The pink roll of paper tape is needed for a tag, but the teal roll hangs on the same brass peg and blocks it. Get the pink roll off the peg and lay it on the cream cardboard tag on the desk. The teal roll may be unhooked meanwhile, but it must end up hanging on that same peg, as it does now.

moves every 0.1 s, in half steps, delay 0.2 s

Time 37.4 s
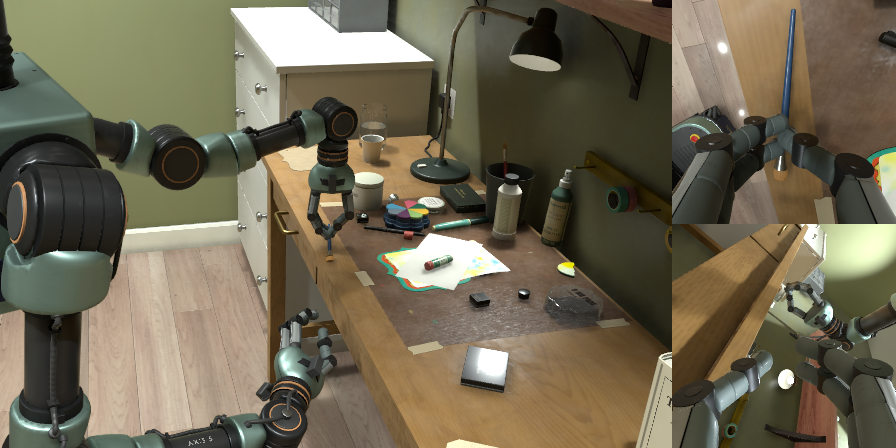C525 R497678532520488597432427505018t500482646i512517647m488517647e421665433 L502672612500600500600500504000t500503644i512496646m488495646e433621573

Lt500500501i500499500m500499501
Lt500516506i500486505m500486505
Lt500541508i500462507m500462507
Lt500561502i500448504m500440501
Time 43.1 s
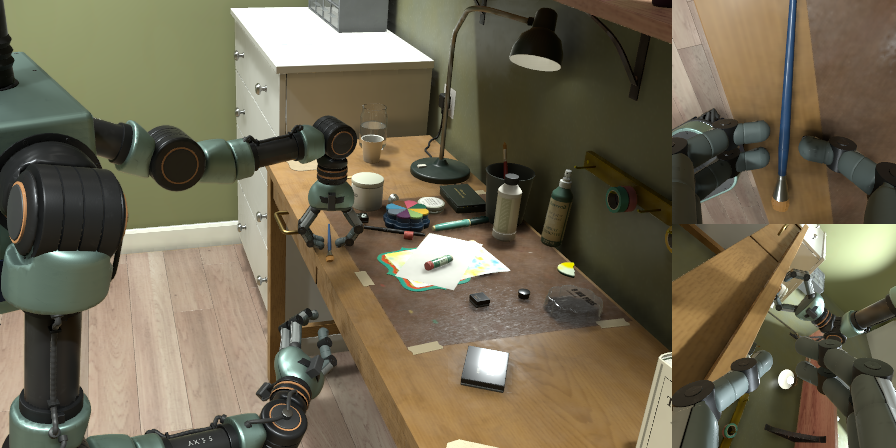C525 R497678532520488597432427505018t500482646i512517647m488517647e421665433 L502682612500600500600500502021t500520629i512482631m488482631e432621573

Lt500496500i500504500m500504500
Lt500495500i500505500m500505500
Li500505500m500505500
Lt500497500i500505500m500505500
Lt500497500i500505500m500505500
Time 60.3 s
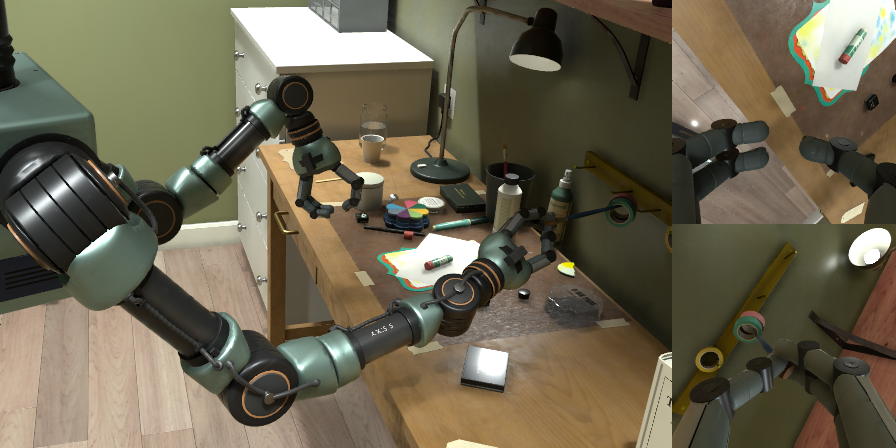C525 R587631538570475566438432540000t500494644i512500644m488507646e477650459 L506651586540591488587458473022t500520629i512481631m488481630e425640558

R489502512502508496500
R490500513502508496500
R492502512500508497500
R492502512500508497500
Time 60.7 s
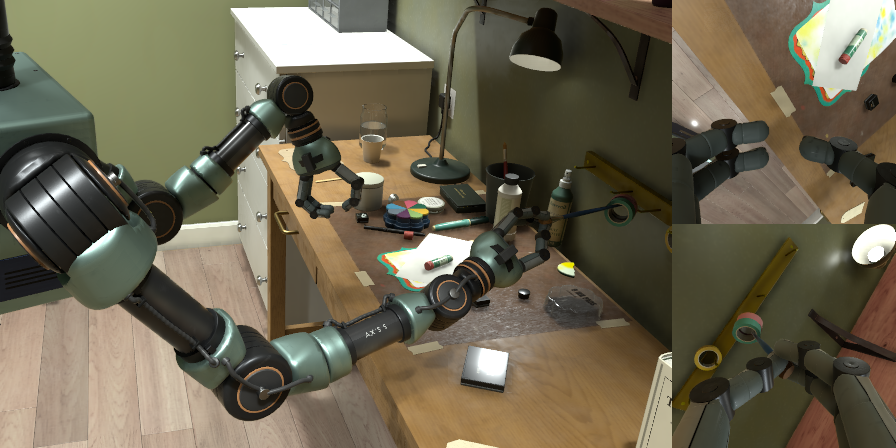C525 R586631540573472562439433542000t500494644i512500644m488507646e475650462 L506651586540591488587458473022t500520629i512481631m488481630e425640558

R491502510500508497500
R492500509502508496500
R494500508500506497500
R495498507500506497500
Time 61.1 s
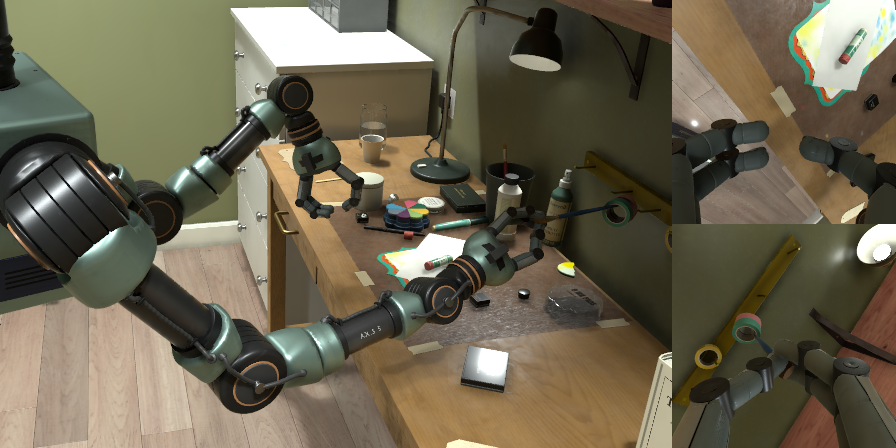C525 R585632543576471558440434545000t500494644i512500644m488507646e473650465 L506651586540591488587458473022t500520629i512481631m488481630e425640558

R495498504
R495498504502502499500
R497498503502502499500
hold
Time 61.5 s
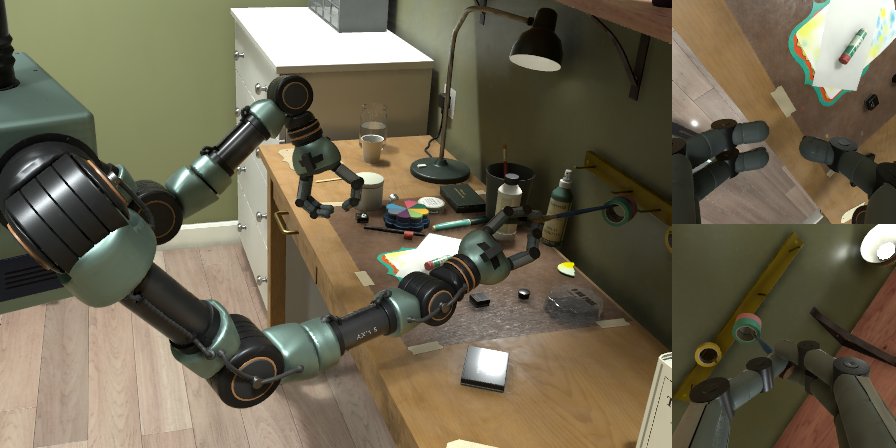C525 R584633544578470555441435547000t500494644i512500644m488507646e472650468 L506651586540591488587458473022t500520629i512481631m488481630e425640558

hold
hold
hold
hold
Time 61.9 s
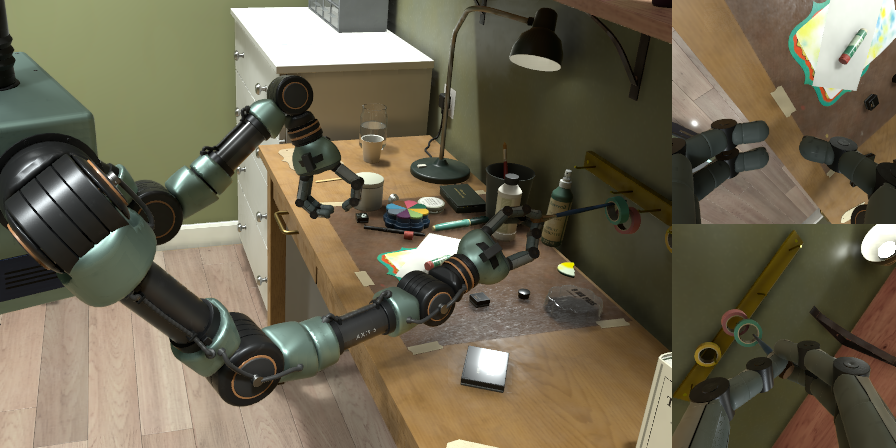C525 R584633544578469554441435547000t500494644i512500644m488507646e472650468 L506651586540591488587458473022t500520629i512481631m488481630e425640558

R499500498
Rt500514494m500479488
hold
hold
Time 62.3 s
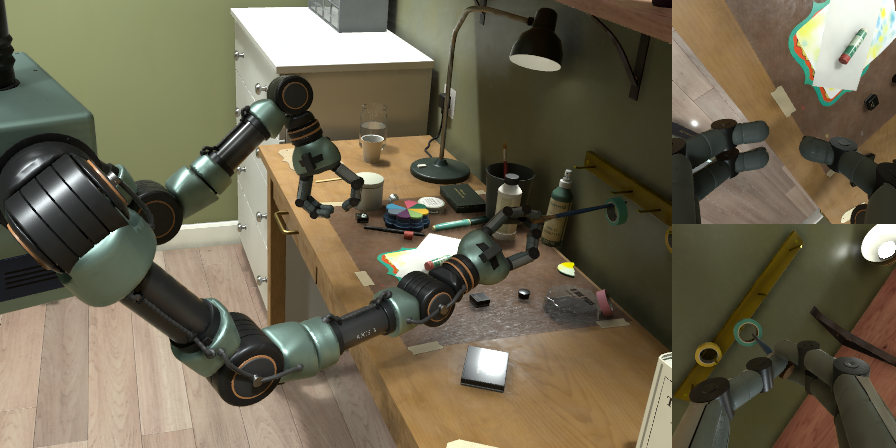C525 R584633544578469554441435547000t500494644i512500644m488507646e472650468 L506651586540591488587458473022t500520629i512481631m488481630e425640558

hold
hold
hold
R497496505
R494496515498498501500
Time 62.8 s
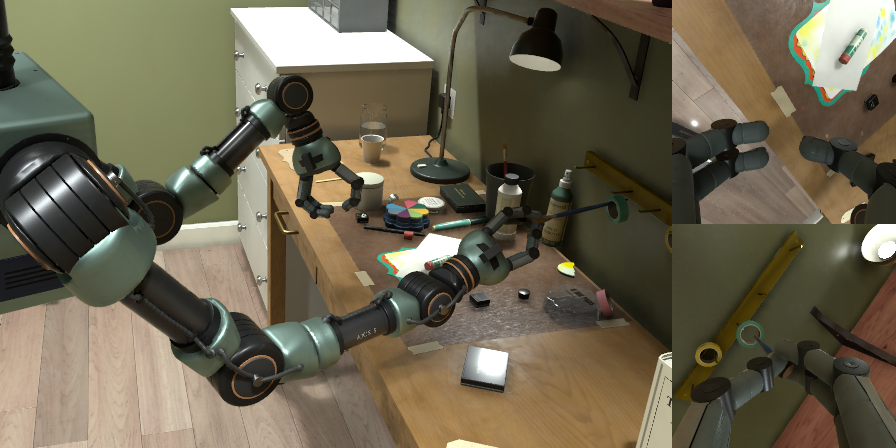C525 R584633544578469554441435547000t500494645i512500644m488507646e472650468 L506651586540591488587458473022t500520629i512481631m488481630e425640558

R493494529498496504500
R492492540498496504500
R491490549498496504500
R490492550498496504500
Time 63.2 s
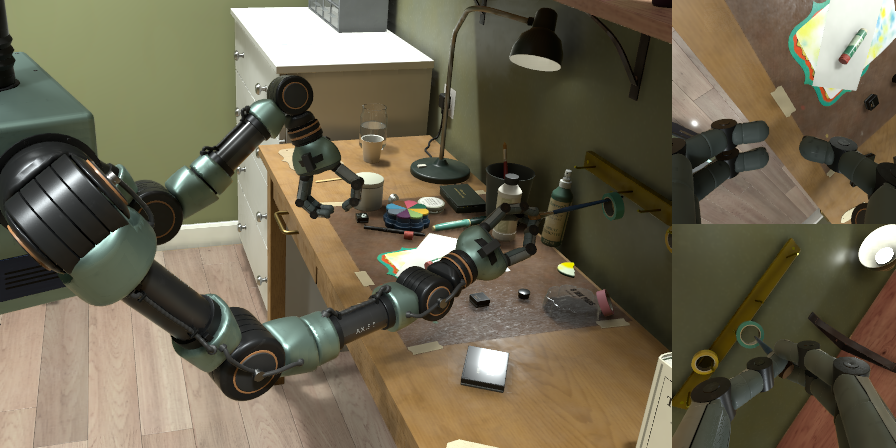C525 R584633549578471556441434547000t500494645i512500644m488507646e472649470 L506651586540591488587458473022t500520629i512481631m488481630e425640558

R494492549498496504500
R499492543498496504500
R510492528498498504500
R521494516
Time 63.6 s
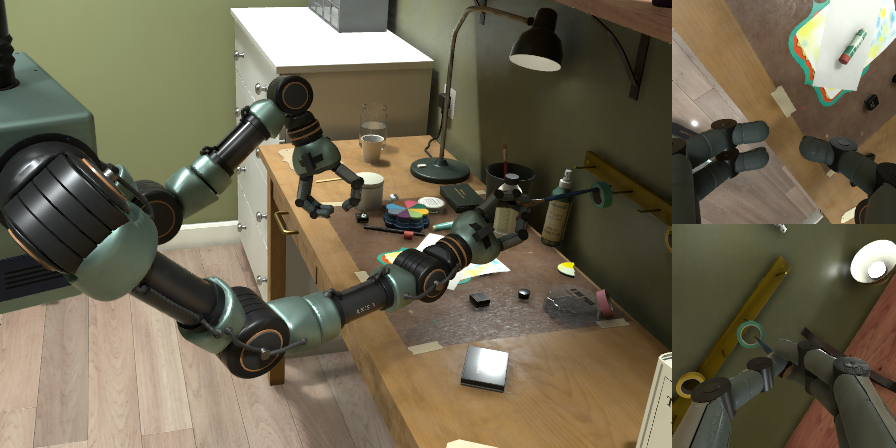C525 R582632559577474558442433546000t500494645i512500644m488506646e473645476 L506651586540591488587458473022t500520629i512481631m488481630e425640558

R528494508500500503500
R529492507498500504500
R527494504
R524494501498500504500
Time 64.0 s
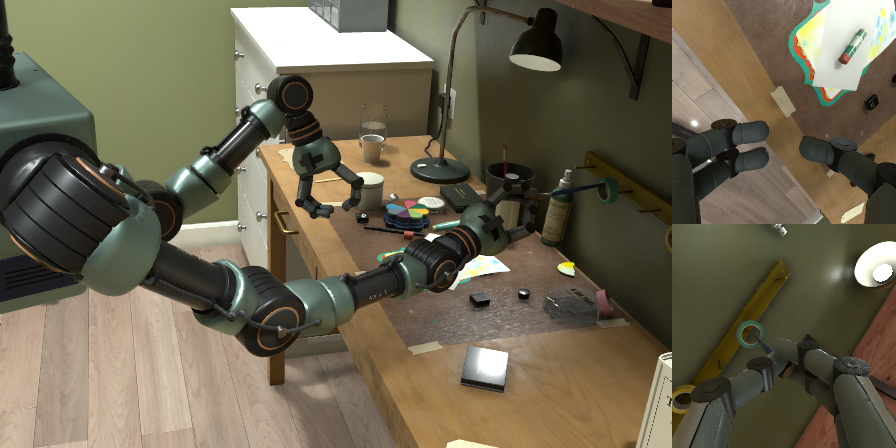C525 R587631563577476559443432546000t500494645i512500644m488506646e478638480 L506651586540591488587458473022t500520629i512481631m488481630e425640558

R516500494
R507506489498500504500t500515492i500491495
R501512489
R496514493500500503500
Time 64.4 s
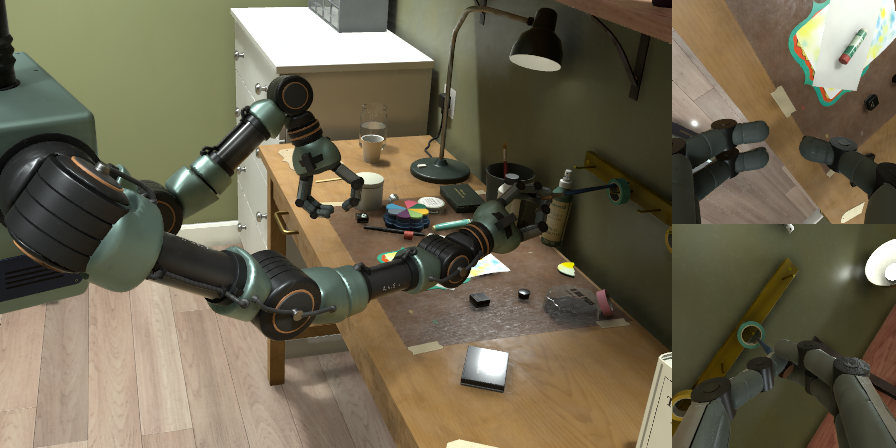C525 R592631563578479559445431547000t500494645i512500644m488506646e483633481 L506651586540591488587458473022t500520629i512481631m488481630e424640558

R496514498500500503500
R496516501
R494510505500500503500
R488510507
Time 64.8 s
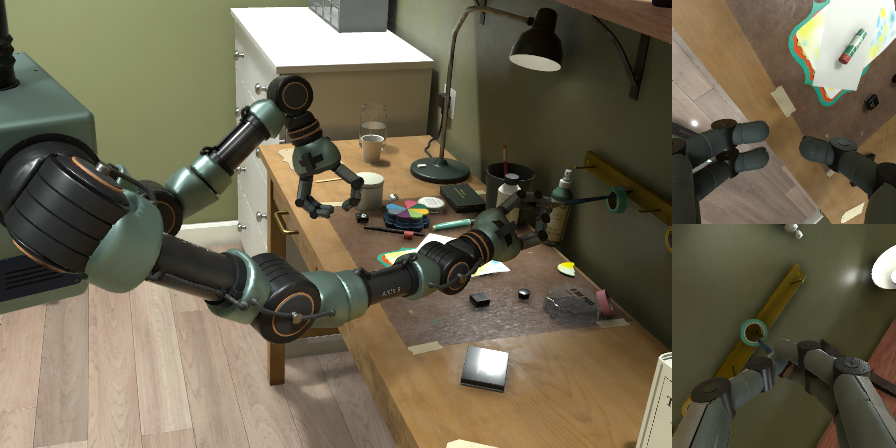C525 R592635562578481559447430548000t500495645i512500644m488507646e483633480 L506651586540591488587458473022t500520629i512481631m488481630e424640558

R477504504500500503500
R465502495
R457498489
R454498486
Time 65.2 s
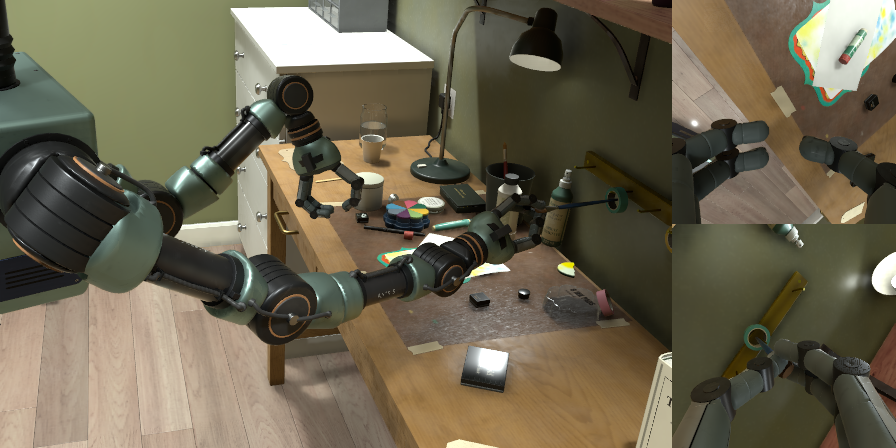C525 R589637563579483559448429548000t500495645i512500644m488507646e482634481 L506651586540591488587458473022t500520629i512481631m488481630e425640558

R455504483500500500500
R461510481
R470512483498500501500
R481508487
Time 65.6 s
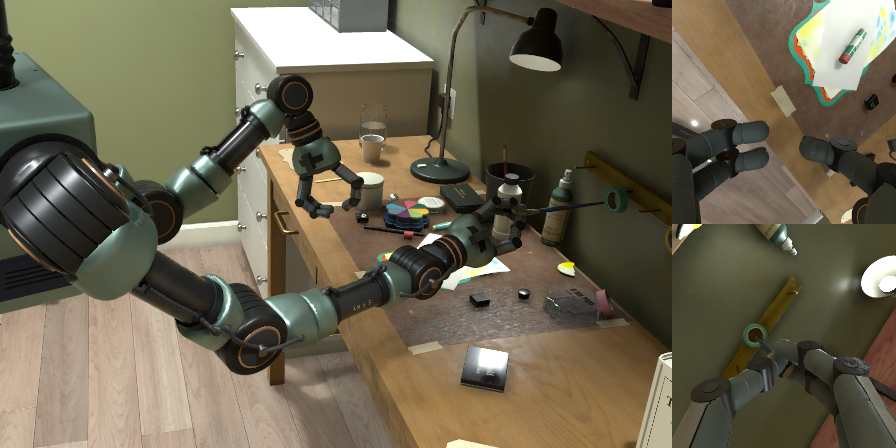C525 R581638561579483559449429548000t500495645i512500644m488507646e472644478 L506651586540591488587458473022t500520629i512481631m488481630e425640558

R491504492
R496500495
hold
hold
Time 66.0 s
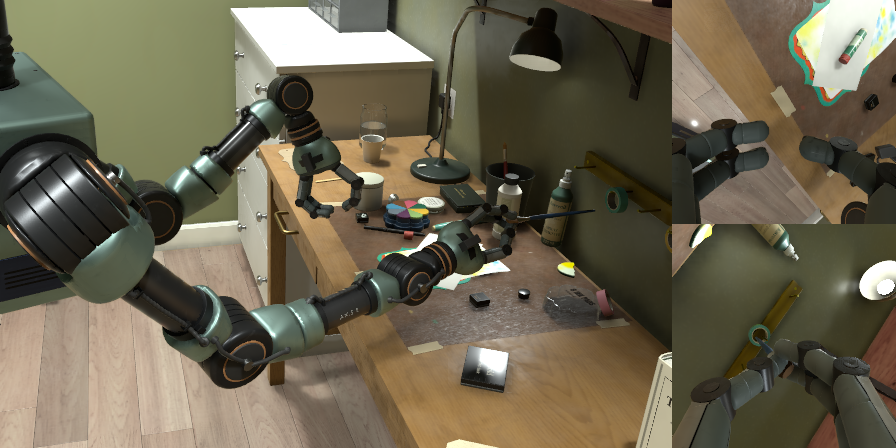C525 R578640559579484559449429548000t500495645i512500644m488507646e468649476 L506651586540591488587458473022t500520629i512481631m488481630e425640558

R498502494500500503500
R498508488499502506500
R501514476497504513500
R501518463497506518500
R498522457496508524500
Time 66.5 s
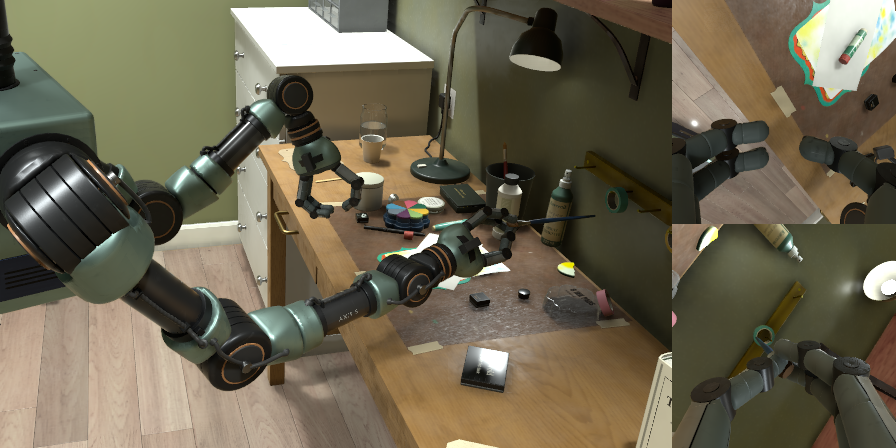C525 R578642557580487559452428549000t500495645i512500644m488507646e467649475 L506651586540591488587458473022t500520629i512481631m488481630e425640558

R493524457496508527500
R490522459495506525500
R489520465494502524500
R493516472494500518500
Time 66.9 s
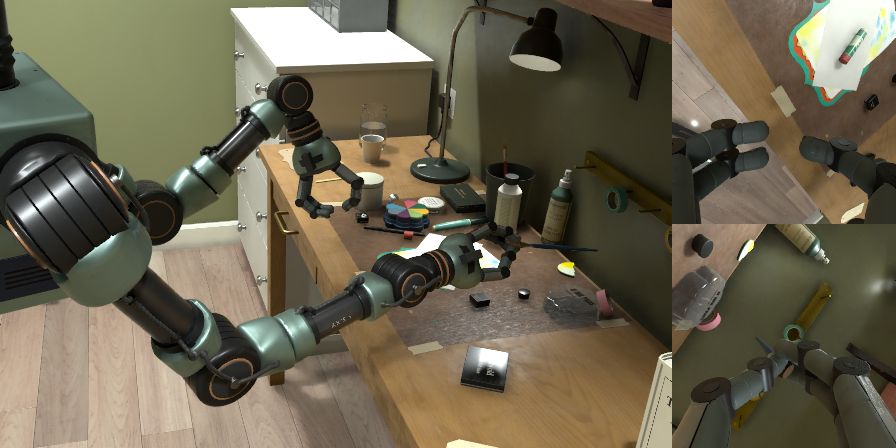C525 R577647549584502555467422554000t500495645i512500644m488507646e464653472 L506651586540591488587458473022t500520629i512481631m488481630e425640558

R496508483496500511500
R498504491
hold
hold
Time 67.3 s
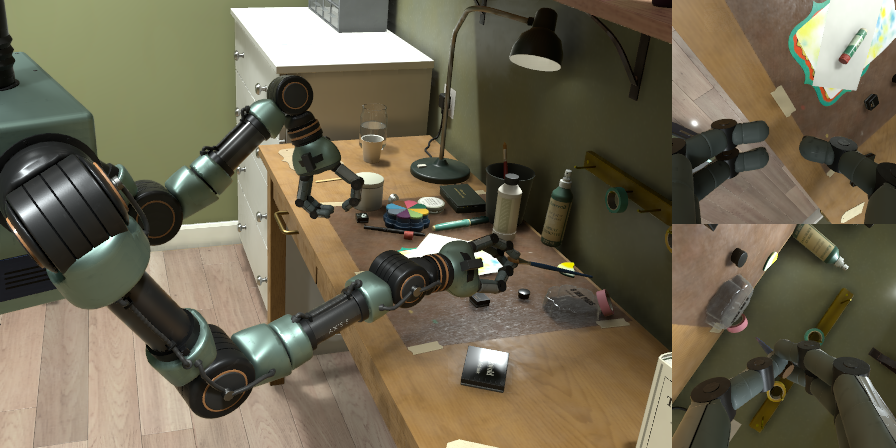C525 R576651544583514554476421557000t500495645i512500644m488507646e462655468 L506651586540591488587458473022t500520629i512481631m488481630e425640558

hold
R498504504499502498500
R498514510500504497500
R497524518502508496500
R497530521502510496500
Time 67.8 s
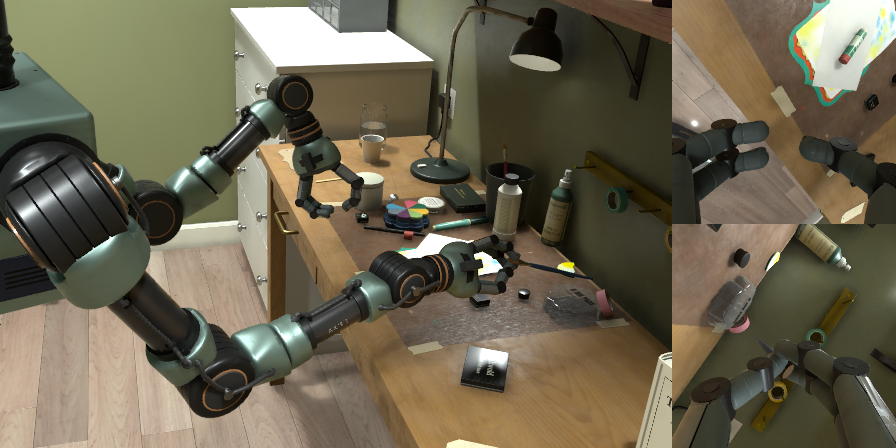C525 R576652545583514553476421557000t500495645i512500644m488507646e462655468 L506651586540591488587458473022t500520629i512481631m488481630e425640558

R496530524501510494500
R498528520499508496500
R501526517500508497500
R506522511
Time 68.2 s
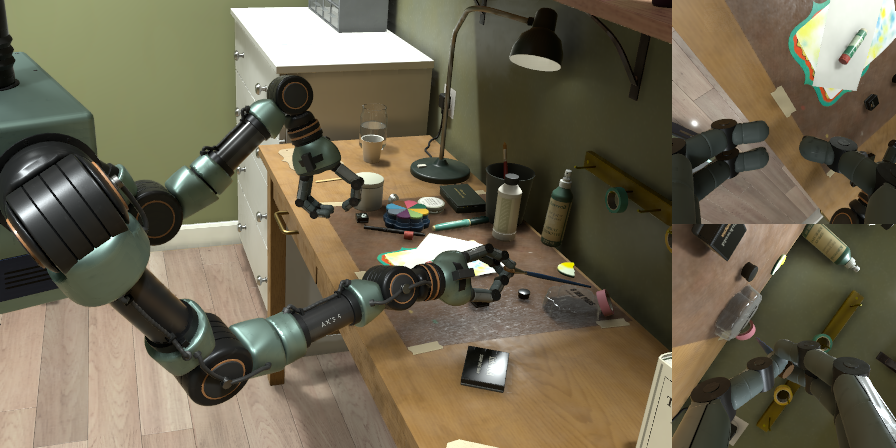C525 R576658549587511548478422558000t500495645i512500644m488507646e461653473 L506651586540591488587458473022t500520629i512481631m488481630e425640558

R509514508
R511510501
R510508500
R506504498
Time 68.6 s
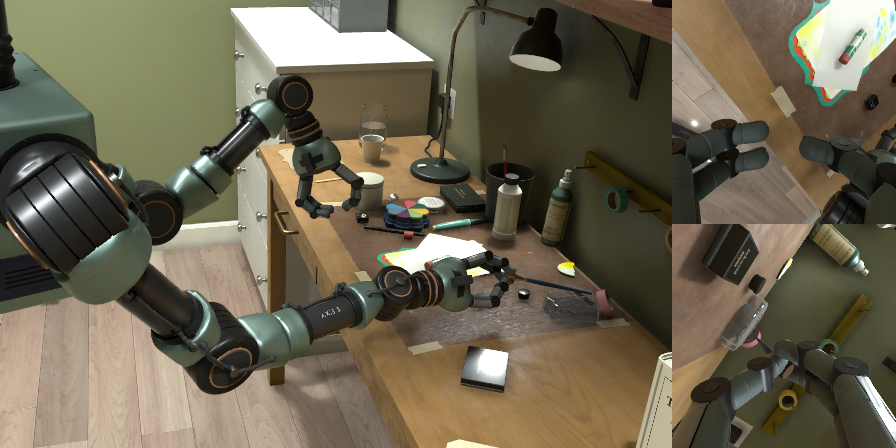C525 R578663552588510546479422558000t500495645i512500644m488507646e463651476 L506651586540591488587458473022t500520629i512481631m488481630e425640558

R502498499
hold
hold
hold
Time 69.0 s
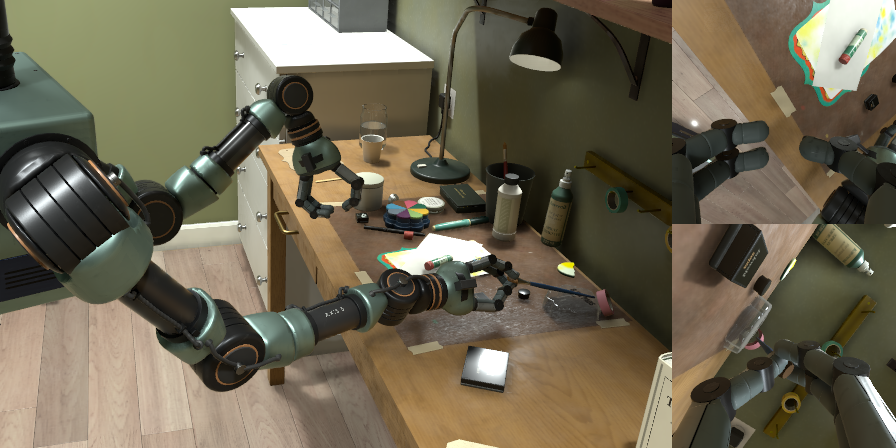C525 R579664552588510546479422558000t500495645i512500644m488507646e465650476 L506651586540591488587458473022t500520629i512481631m488481630e425640558

hold
hold
R497494497
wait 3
R500500497
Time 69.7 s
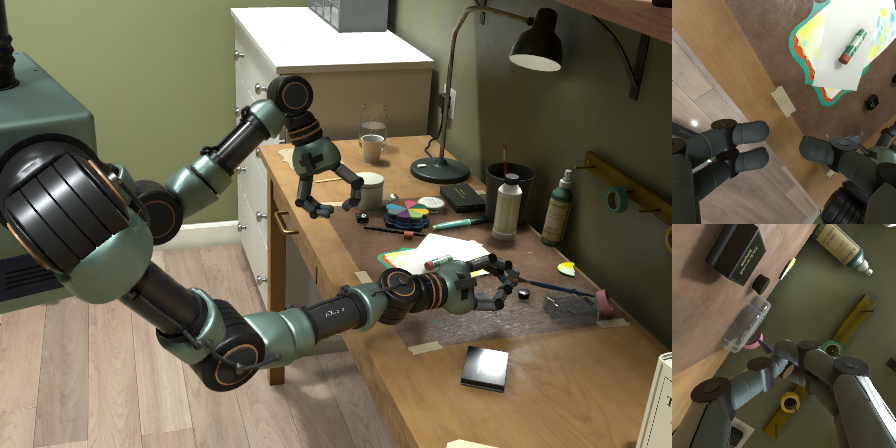C525 R579664552588510546479422558000t500495645i512500644m488507646e465650476 L506651586540591488587458473022t500520629i512481631m488481630e425640558

R503504497
R509502498
R513500500
R514498501
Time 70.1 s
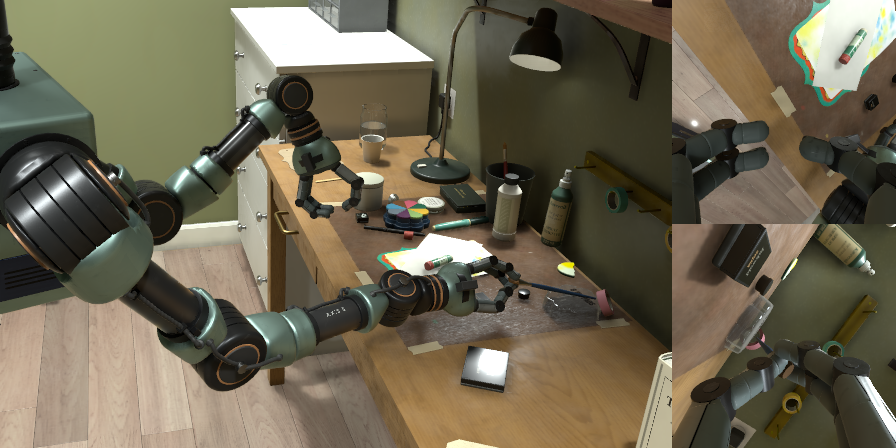C525 R580665551589510545479422559000t500495645i512500644m488507646e466650476 L506651586540591488587458473022t500520629i512481631m488481630e425640558

R516500500
R516498500
R517500499
R517500499
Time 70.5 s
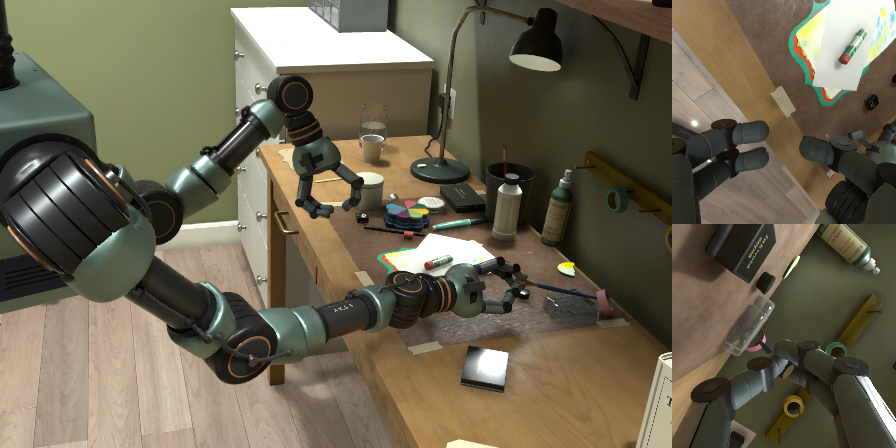C525 R584665552589510546479422558000t500495645i512500644m488507646e469647476 L506651586540591488587458473022t500520629i512481631m488481630e425640558

R518502500
R517500502
R516498500
R510494497500500497500
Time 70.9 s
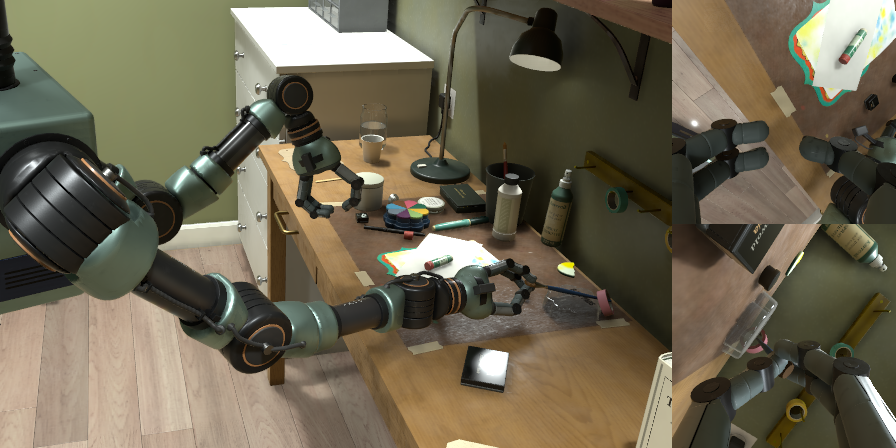C525 R588667552588510546479422559000t500495645i512500644m488507646e474644477 L506651586540591488587458473022t500520629i512481631m488481630e425640558

R505490496502500496500
R503490497502500496500
R503488497501502494500
R502486499
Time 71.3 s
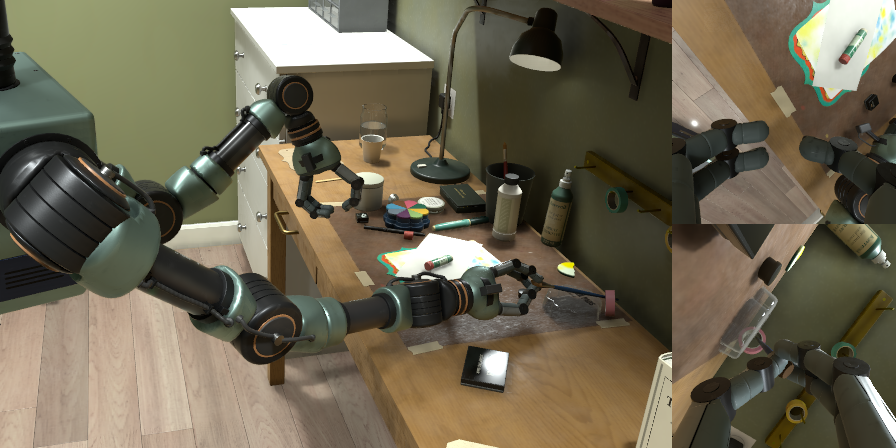C525 R590666552589508546477422558000t500495645i512500644m488507646e477640478 L506651586540591488587458473022t500520629i512481631m488481630e425640558

R499484498501502494500
R497480500501502494500
R494480499501502492500
R493480501501502492500
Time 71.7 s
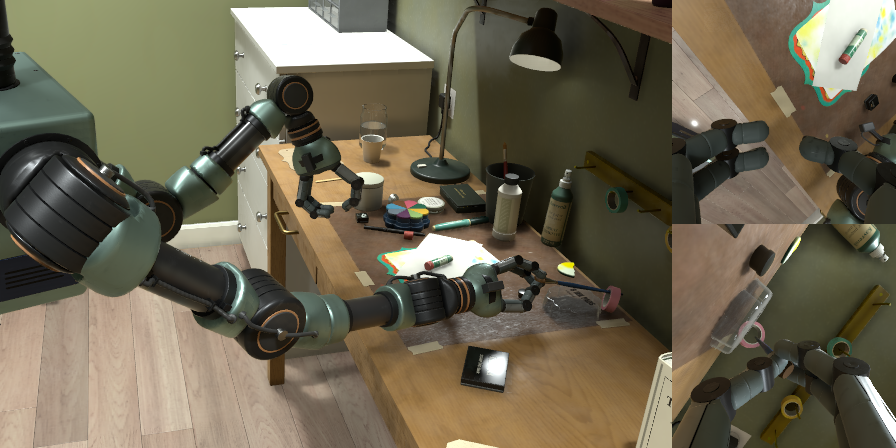C525 R591664552589505544475423558000t500495645i512500644m488507646e478639479 L506651586540591488587458473022t500520629i512481631m488481630e425640558

R493480501501502492500
R493476501501502492500
R492472499501502489500
R490470500501502489500
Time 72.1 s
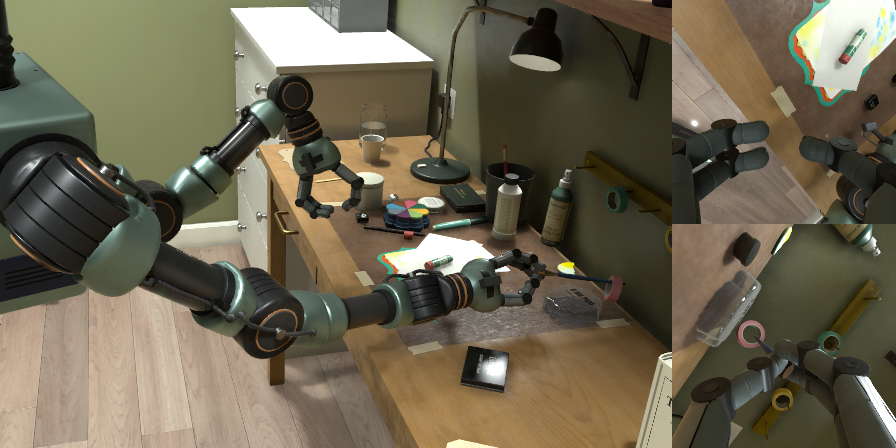C525 R591660553590499543472424558000t500495645i512500644m488507646e478639480 L506651586540591488587458473022t500520629i512481631m488481630e425640558

R490468500501502489500
R491468502501502489500
R491474502501502489500
R493478501
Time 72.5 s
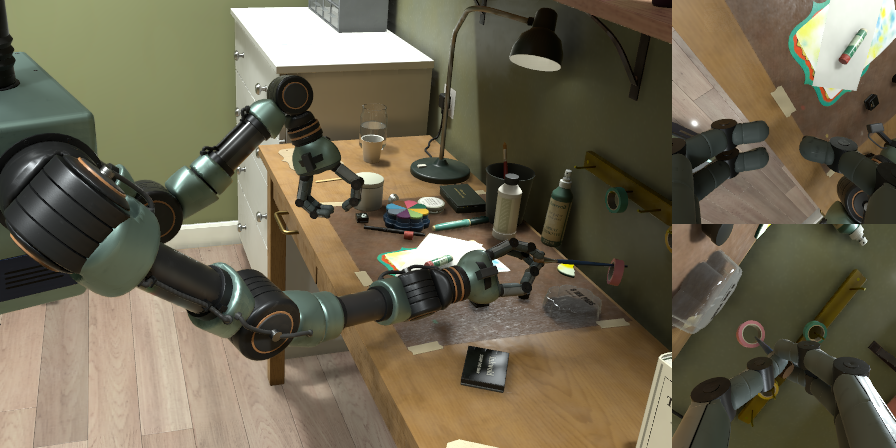C525 R590655553590492542467426558000t500495645i512500644m488507646e476640480 L506651586540591488587458473022t500520629i512481631m488481630e425640558

R496486498501500494500
R497492497500500497500
hold
hold
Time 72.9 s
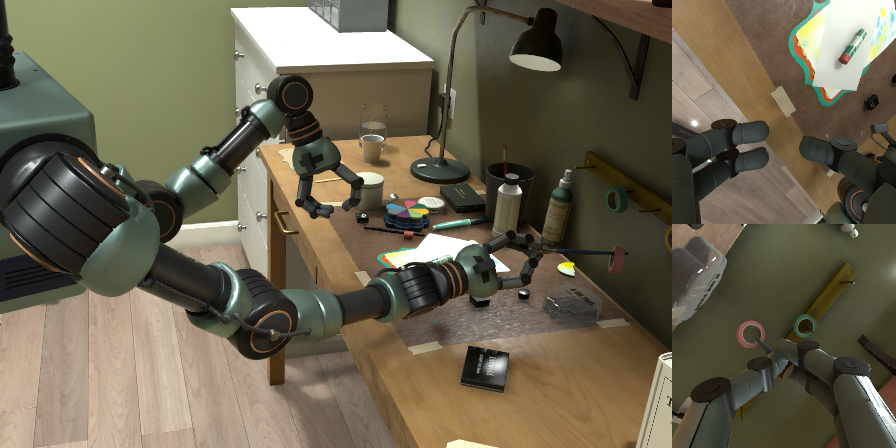C525 R589651554590487541463427558000t500495645i512500644m488507646e476640480 L506651586540591488587458473022t500520629i512481631m488481630e425640558

R496496498
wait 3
R492498494
R484498484500502500500
R473500470
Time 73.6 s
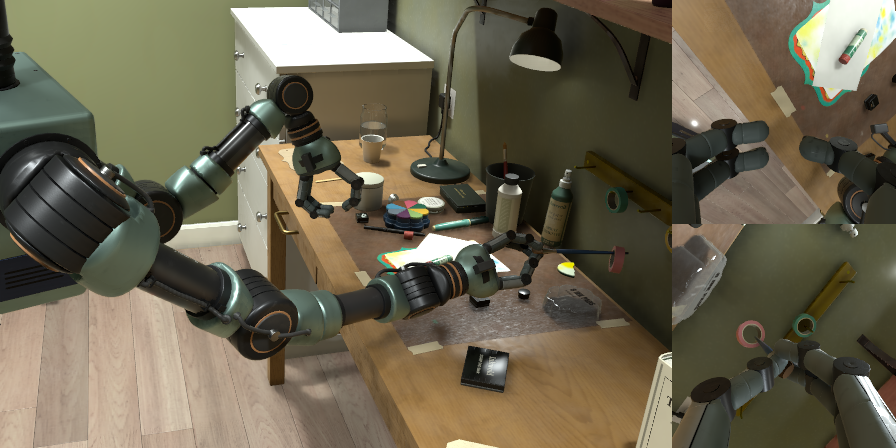C525 R589651554590487541463427558000t500495645i512500644m488507646e476640480 L506651586540591488587458473022t500520629i512481631m488481630e425640558

R463498458500504500500
R451500444500504500500
R442500434501504502500
R437502427500506500500
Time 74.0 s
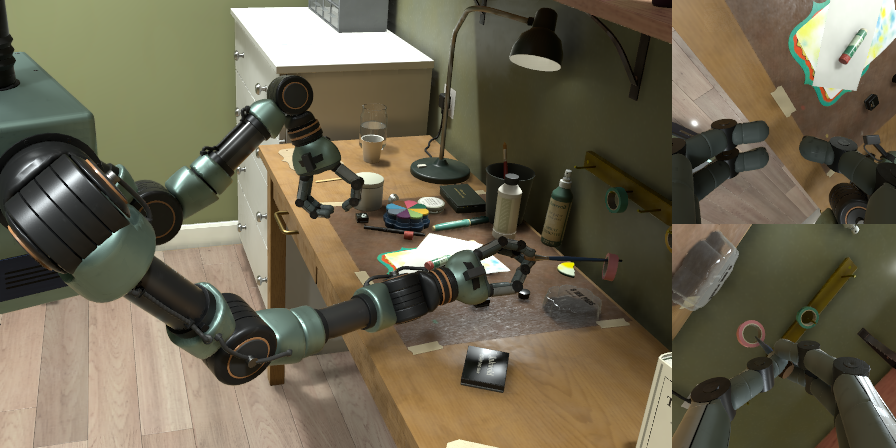C525 R583652547591488539465427559000t500495645i512500644m488507646e469648476 L506651586540591488587458473022t500520629i512481631m488481630e425640558

R437500427500506500500
R434502427500506500500
R436500426500506500500
R436500426500506500500
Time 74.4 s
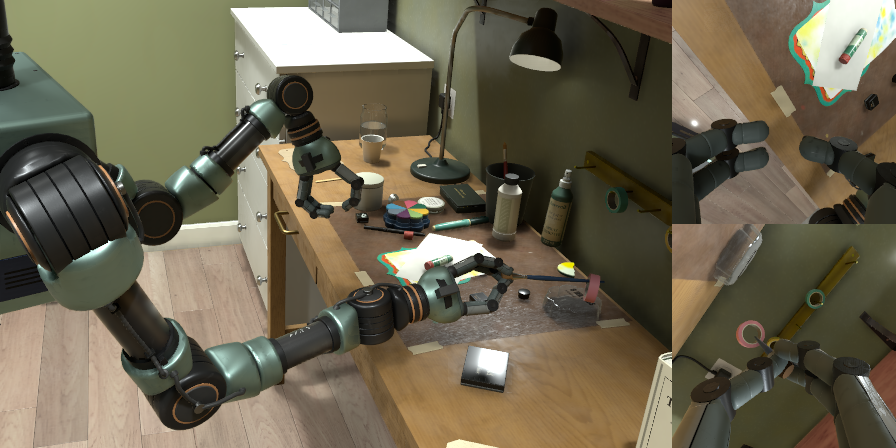C525 R571653532593489536468427560000t500495645i512500644m488507646e453659467 L506651586540591488587458473022t500520629i512481631m488481630e425640558

R436500426
R437500427500506500500
R436502426
R437502427502506499500
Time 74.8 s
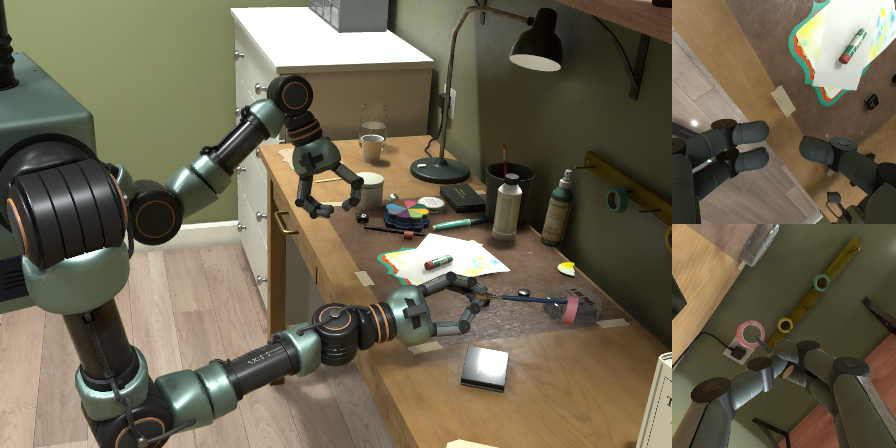C525 R558654517594490534470427561000t500495645i512500644m488507646e438664457 L506651586540591488587458473022t500520629i512481631m488481630e425640558

R438502429502506499500
R437502427501506502500
R437502427500506500500
R437502427500506500500
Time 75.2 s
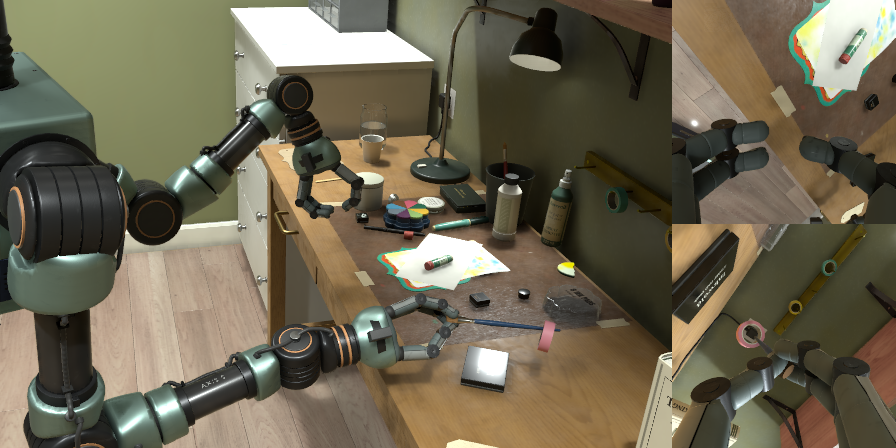C525 R545656502595490529473426562000t500495645i512500644m488507646e423666446 L506651586540591488587458473022t500520629i512481631m488481630e425640558

R434504427500506500500
R434502427500506500500
R436502429500506500500
R437504427500506500500
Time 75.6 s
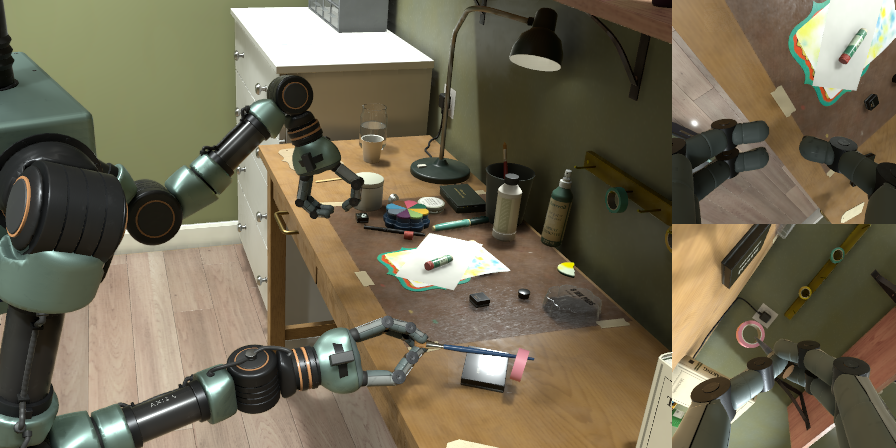C525 R532657487596491526476426563000t500495645i512500644m488507646e409663433 L506651586540591488587458473022t500520629i512481631m488481630e425640558

R438504429501506502500
R446502438
R456502450500504500500
R470502467
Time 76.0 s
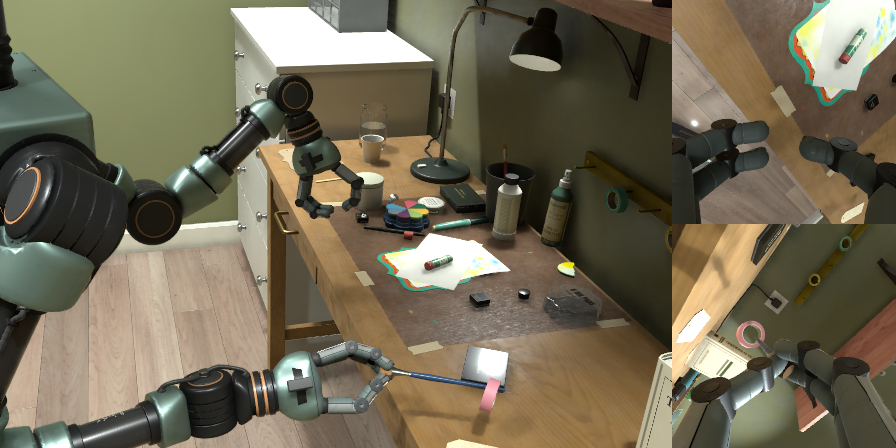C525 R519658472597492523479426564000t500495645i512500644m488507646e396655419 L506651586540591488587458473022t500520629i512481631m488481630e425640558

R482500481
R492498491
R496498495
hold
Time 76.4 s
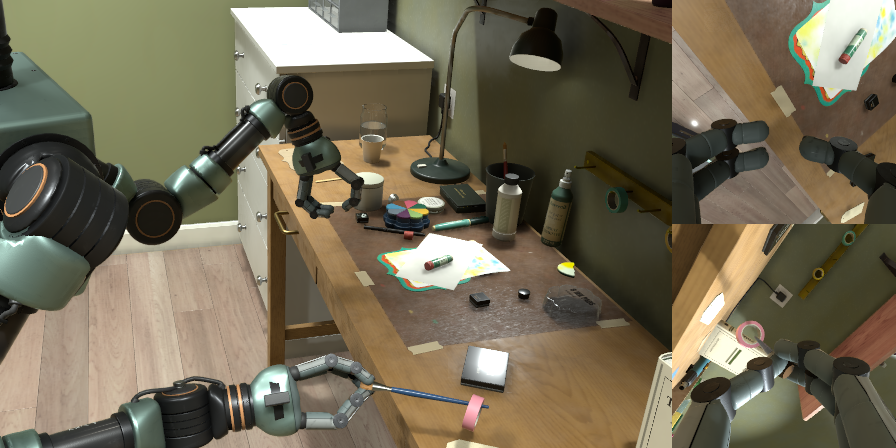C525 R514658466597492521480426564000t500495645i512500644m488507646e391649411 L506651586540591488587458473022t500520629i512481631m488481630e425640558

hold
hold
hold
R498500501
R498502501
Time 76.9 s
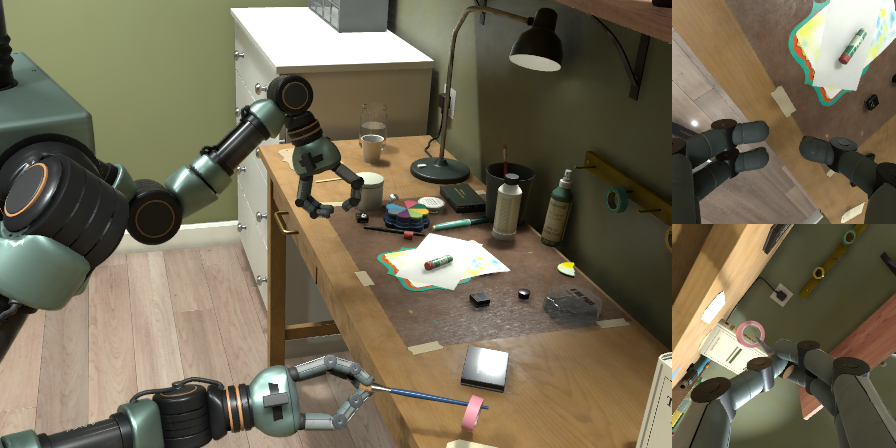C525 R514658466597492521480426564000t500495645i512500644m488507646e391649410 L506651586540591488587458473022t500520629i512481631m488481630e425640558

hold
hold
R500498500
hold
hold
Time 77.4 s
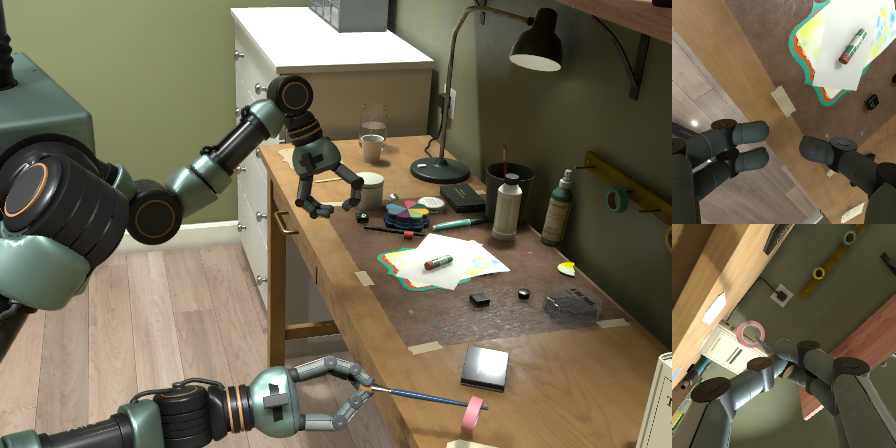C525 R514659466597492521480426564000t500495645i512500644m488507646e391649411 L506651586540591488587458473022t500520629i512481631m488481630e425640558

R497500500e499494506 L500500500e497494503
Re502484506 Le494488499
Re502476506 L497500500e490482498
Re505472506 Le488480495
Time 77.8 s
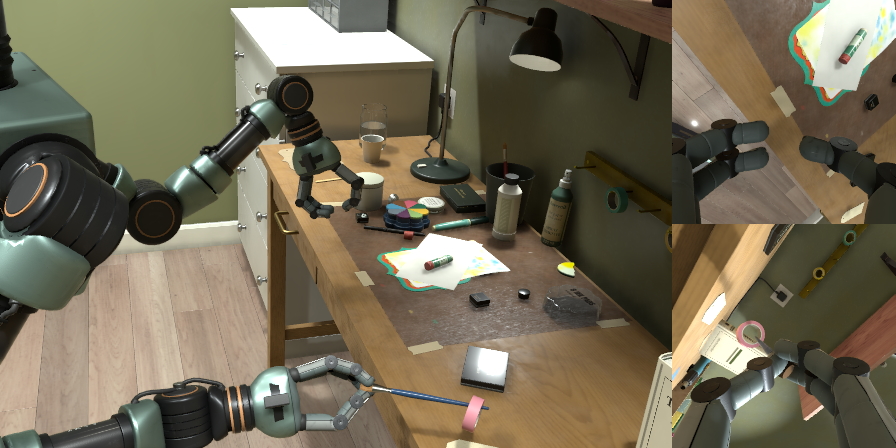C525 R514659466597492521480426564000t500495645i512500644m488507646e391649411 L506651586540591488587458473022t500520629i512481631m488481630e425640558

Re506470508 Le486476496
R499500498e506470508 Le488474495
Re508470506 Le487474497
Re507474505 L497498500e490476498
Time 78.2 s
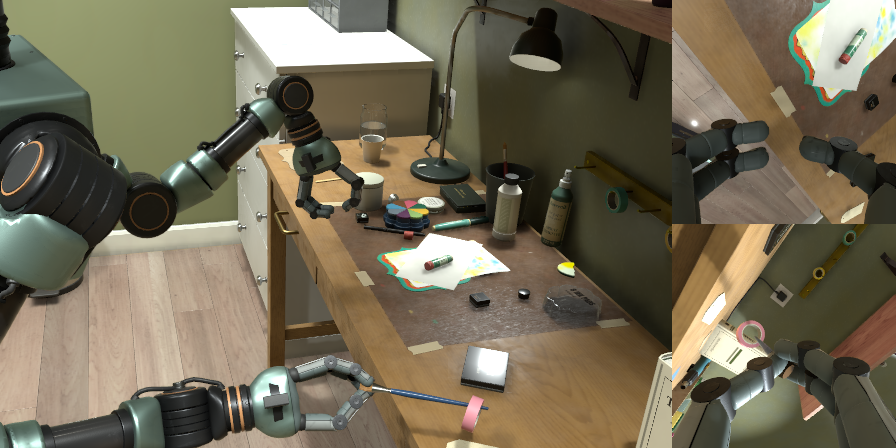C525 R514659466597492521480426564000t500495645i512500644m488507646e392643412 L506651586540591488587458473022t500520629i512481631m488481630e422636557

R499498498e505480506 Le492480499
R497496500e502486506
hold
hold
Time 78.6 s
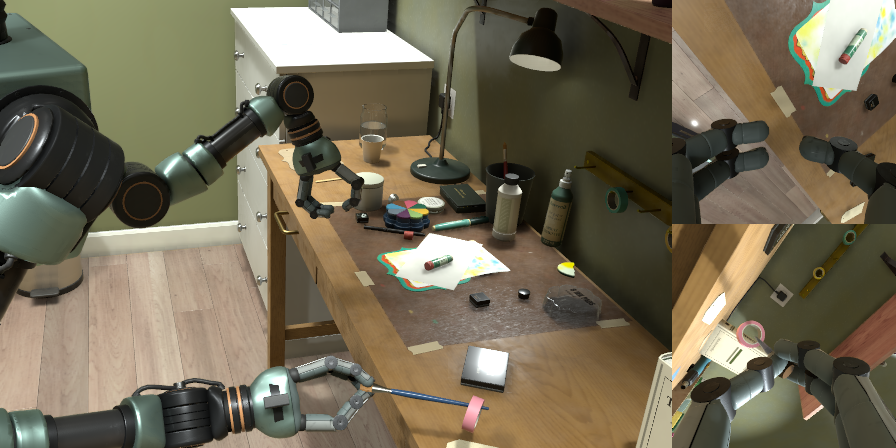C525 R514659466597492521480426564000t500495645i512500644m488507646e394638413 L506651586540591488587458473022t500520629i512481631m488481630e420631556

hold
R499498498
hold
L499496498
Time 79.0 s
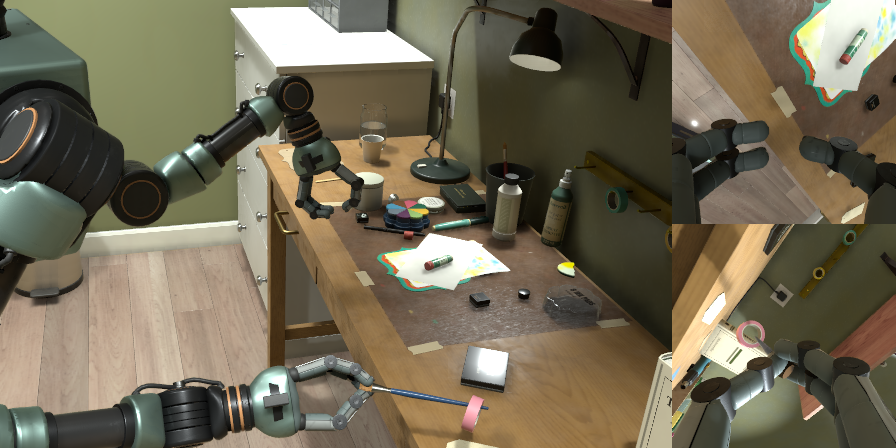C525 R514659466597492521480426564000t500495645i512500644m488507646e394637413 L506651586540591488587458473022t500520629i512481631m488481630e420631556

hold
hold
R498502501501502502500
R497506503
R495512504501502504500
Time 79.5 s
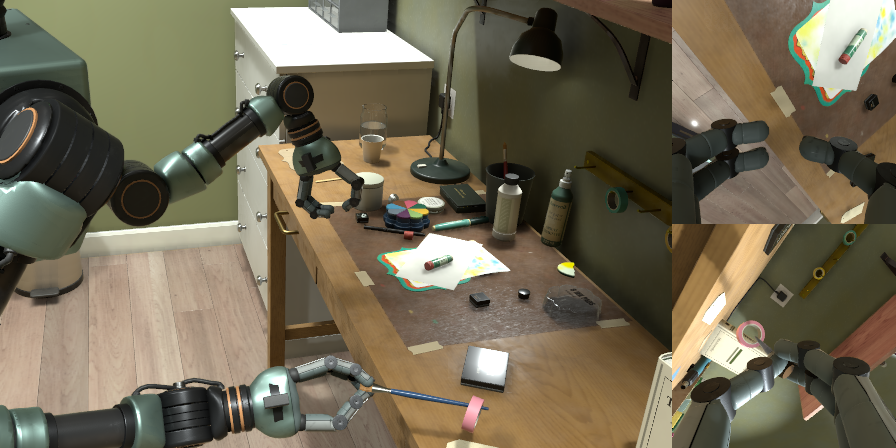C525 R514659466597492521480426564000t500495645i512500644m488507646e394637413 L506651586540591488587458473022t500520629i512481631m488481630e420631556

R494516505501502507500
R495518507502504509500
R495518507502504509500
R498514504501502507500
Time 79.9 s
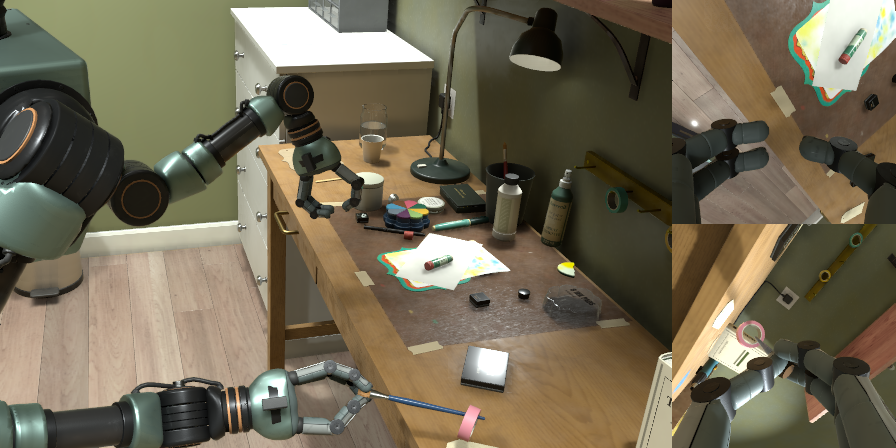C525 R513662467598496519484425564000t500495645i512500644m488507646e393637416 L506651586540591488587458473022t500520629i512481631m488481630e420631556

R501512502501502507500
R504508499
R509506498500500503500
R512504495
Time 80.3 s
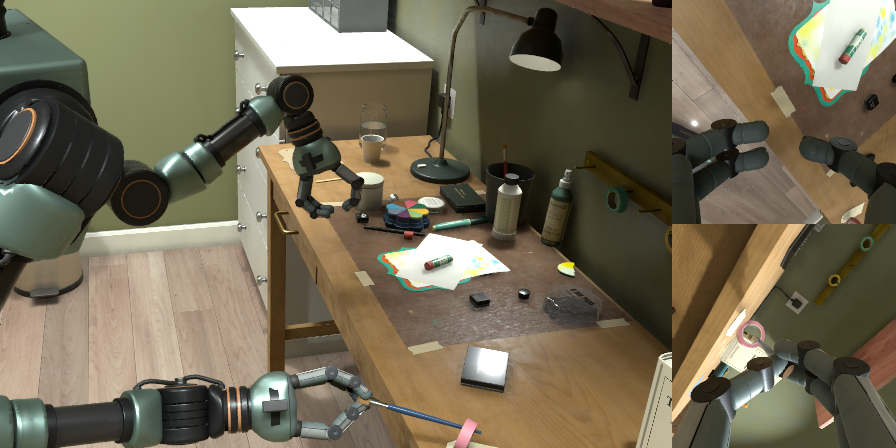C525 R513665468599501517490423564000t500495645i512500644m488507646e392638419 L506651586540591488587458473022t500520629i512481631m488481630e420631556

R513504494501500502500
R513502494501500502500
R515502496501500502500
R513502497500500503500
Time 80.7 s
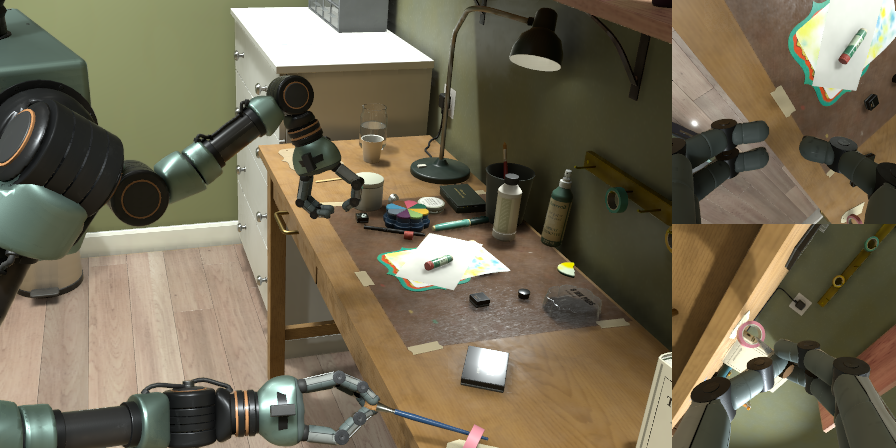C525 R516667467598502517491423563000t500495645i512500644m488507646e394639417 L506651586540591488587458473022t500520629i512481631m488481630e420631556

R512502495501500504500
R512500495501500504500
R512498495501500504500
R512496495501500507500
